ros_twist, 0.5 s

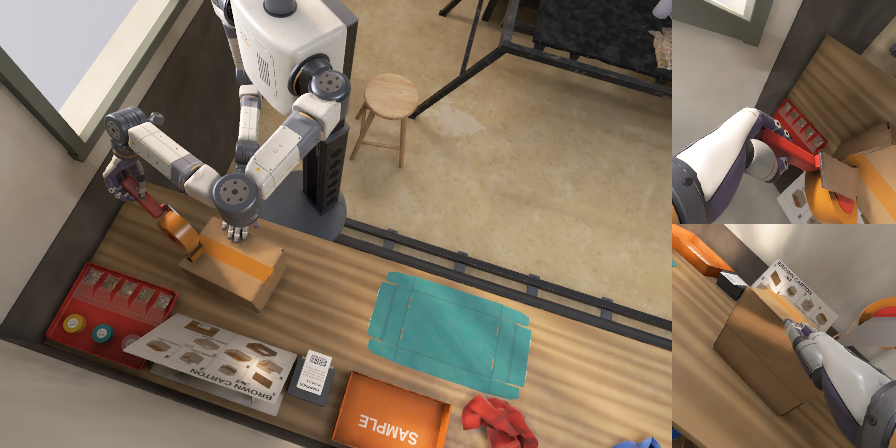R 346 183 944, 25 26 -93, 65 67 36, 30, tips 55 104 75, 27 144 96, 5 154 101, -17 145 97, -40 123 85. L 562 56 1196, 13 60 -79, -55 71 44, 14, tips 6 -34 122, 22 -60 125, 7 -66 128, -12 -50 119, -27 -56 109. Base. Camera 510 734 2241, -28 -26 -92, -79 61 6

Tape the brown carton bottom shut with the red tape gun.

right_twist: {linear: {x: 0.000, y: 0.000, z: 0.000}, angular: {x: 0.00, y: 0.00, z: 0.00}}
right_gripper: {position: 0.015}
right_thumb: {thumb_x: 0.000, thumb_y: 0.000, thumb_z: 0.000}
right_index: {index_x: 0.000, index_y: -0.004, index_z: 0.007}
right_middle: {middle_x: 0.000, middle_y: 0.000, middle_z: 0.000}
right_ring: {ring_x: 0.000, ring_y: 0.000, ring_z: 0.000}
right_little: {little_x: 0.000, little_y: 0.000, little_z: 0.000}
left_twist: {linear: {x: 0.007, y: -0.013, z: 0.001}, angular: {x: 0.00, y: 0.00, z: 0.00}}
left_gripper: {position: 0.000}
left_thumb: {thumb_x: 0.002, thumb_y: -0.002, thumb_z: -0.003}
left_index: {index_x: 0.001, index_y: 0.001, index_z: -0.002}
left_middle: {middle_x: -0.002, middle_y: -0.001, middle_z: 0.000}
left_ring: {ring_x: 0.000, ring_y: -0.002, ring_z: 0.001}
left_little: {little_x: 0.000, little_y: 0.000, little_z: 0.000}
cmd_vel: {linear: {x: 0.000, y: 0.000}, angular: {z: 0.000}}
